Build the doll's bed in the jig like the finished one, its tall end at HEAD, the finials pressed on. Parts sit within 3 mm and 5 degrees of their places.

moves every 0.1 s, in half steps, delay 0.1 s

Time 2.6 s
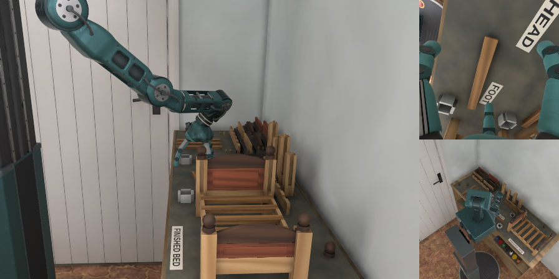C517 R493624581500600500600500500148t500416653i573542653m427542653e460550542

hold
R510502500502486498500t500506500i495497500m505497500
R526506500508464494500t500512500i490494500m510494500
R534508499512444490500t500511500i490494500m510494500
R534510499514432488500t500509500i491495500m509495500
R530510502514424488500t500506500i491495500m509495500
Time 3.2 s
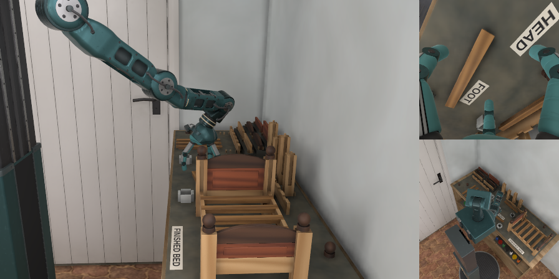C517 R499626581504600507595494530127t500428653i562536653m438536653e463546544

R526510504516418486500t500505500i491495500m509495500
R524510508516414484500t500505500i491495500m509495500
R518512508514414480500t500507500i491495500m509495500
R512510502510410480500t500508500i490494500m510494500
R502508494504408480500t500508500i490494500m510494500
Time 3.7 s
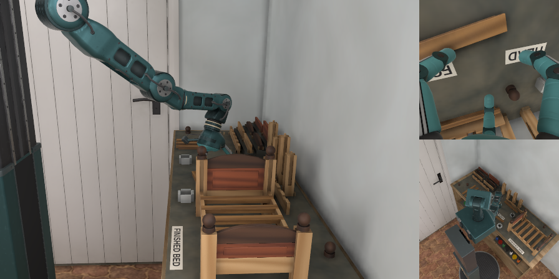C517 R505628583506597525544474586100t500438653i549528653m451528653e461547544

R494506484496408482500t500508500i490494500m510494500
R486504472488410484500t500508500i490494500m510494500
R477502460480412486500t500508500i489494500m511494500
R471502450472416488500t500509500i494497500m506497500
R469502450470428490500t500512500i495497500m505497500
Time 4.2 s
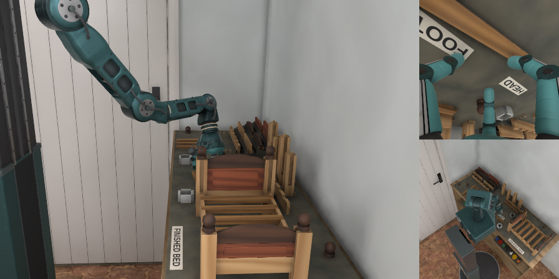C517 R502629575500598518460484590068t500451653i534519653m466519653e448561538

R471502452472444494500t500512500i497498500m503498500
R479500466480466498500t500504499i493496498m507496498
R492500486490486500500t500516495i478487491m522487491
Rt500504499i497498499m503498499
Rt500513497i490494496m510494496
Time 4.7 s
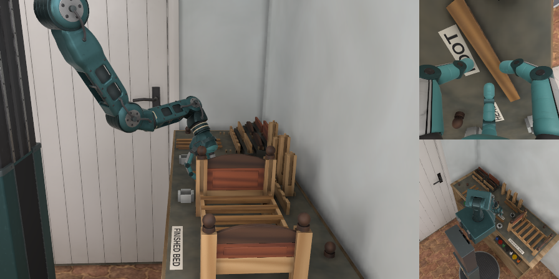C517 R497629566500600500430500572043t500465651i523513650m477513650e438568532

Rt500496502i512507504m488507504
hold
hold
hold
hold
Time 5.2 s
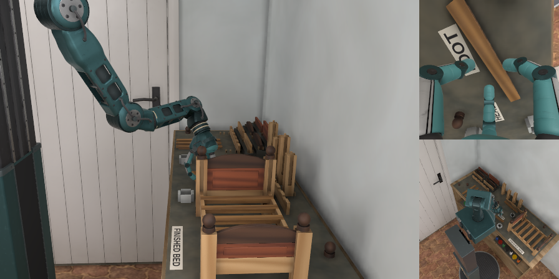C517 R497630566500600500430500572050t500467652i529517652m471517652e439568533

hold
R500516500502500500500t500503500i497499500m503499500
R498530500t500504500i496498500m504498500
R498530500t500504500i496498500m504498500
R500520502t500504500i496498500m504498500
R500510500t500504500i496498500m504498500
